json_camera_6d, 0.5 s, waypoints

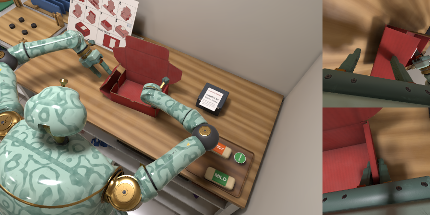R 5 -32 1193, 22 10 97, 92 30 -24, 13. L -281 -167 1207, 52 64 56, 77 -8 -63, 72. Base. Camera 1821, 5 -55 -83
{"right": {"position": [0.005, -0.032, 1.193], "rotation": [0.316, -0.948, 0.028, 0.923, 0.300, -0.240], "gripper": 0.013}, "left": {"position": [-0.281, -0.167, 1.207], "rotation": [0.358, -0.762, 0.539, 0.775, -0.080, -0.627], "gripper": 0.072}, "base": [0.000, 0.000, 0.000]}

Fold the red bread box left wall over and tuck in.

{"right": {"position": [0.006, -0.030, 1.198], "rotation": [0.309, -0.951, 0.018, 0.922, 0.295, -0.251], "gripper": 0.010}, "left": {"position": [-0.219, -0.146, 1.199], "rotation": [0.360, -0.762, 0.539, 0.721, -0.140, -0.678], "gripper": 0.058}, "base": [0.000, 0.000, 0.000]}
